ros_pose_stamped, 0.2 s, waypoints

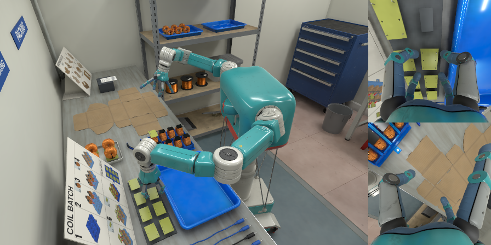R 502 -195 1007, 36 10 -93, 27 -96 0, 75, tips 0 -44 123, 96 0 108, 0 44 123, -96 0 108. L 566 347 846, -1 1 -100, -54 -84 0, 59, tips 0 36 123, 36 0 123, 0 -36 124, -36 0 123. Base. Camera 510 957 1604, -11 -81 -58, -99 15 -2
right_pose: {position: {x: 0.5019, y: -0.1946, z: 1.0071}, orientation: {x: -0.972, y: -0.135, z: -0.190, w: 0.024}}
right_gripper: {position: 0.0754}
right_thumb: {thumb_x: 0.0000, thumb_y: -0.0443, thumb_z: 0.1231}
right_index: {index_x: 0.0964, index_y: 0.0000, index_z: 0.1083}
right_middle: {middle_x: 0.0000, middle_y: 0.0445, middle_z: 0.1231}
right_ring: {ring_x: -0.0962, ring_y: 0.0000, ring_z: 0.1084}
left_pose: {position: {x: 0.5656, y: 0.3472, z: 0.8460}, orientation: {x: -0.960, y: 0.280, z: 0.004, w: 0.002}}
left_gripper: {position: 0.0589}
left_thumb: {thumb_x: 0.0000, thumb_y: 0.0362, thumb_z: 0.1232}
left_index: {index_x: 0.0364, index_y: 0.0000, index_z: 0.1230}
left_middle: {middle_x: 0.0000, middle_y: -0.0361, middle_z: 0.1235}
left_ring: {ring_x: -0.0362, ring_y: 0.0000, ring_z: 0.1233}
base: {forward: 0.0000, left: 0.0000, turn_left: 0.000}

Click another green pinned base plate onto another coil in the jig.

right_pose: {position: {x: 0.5014, y: -0.1955, z: 1.0078}, orientation: {x: -0.972, y: -0.135, z: -0.193, w: 0.021}}
right_gripper: {position: 0.0758}
right_thumb: {thumb_x: 0.0000, thumb_y: -0.0445, thumb_z: 0.1231}
right_index: {index_x: 0.0963, index_y: 0.0000, index_z: 0.1084}
right_middle: {middle_x: 0.0000, middle_y: 0.0444, middle_z: 0.1232}
right_ring: {ring_x: -0.0958, ring_y: 0.0000, ring_z: 0.1077}
left_pose: {position: {x: 0.5658, y: 0.3480, z: 0.8318}, orientation: {x: -0.960, y: 0.279, z: 0.004, w: -0.002}}
left_gripper: {position: 0.0591}
left_thumb: {thumb_x: 0.0000, thumb_y: 0.0364, thumb_z: 0.1232}
left_index: {index_x: 0.0369, index_y: 0.0000, index_z: 0.1230}
left_middle: {middle_x: 0.0000, middle_y: -0.0366, middle_z: 0.1235}
left_ring: {ring_x: -0.0366, ring_y: 0.0000, ring_z: 0.1233}
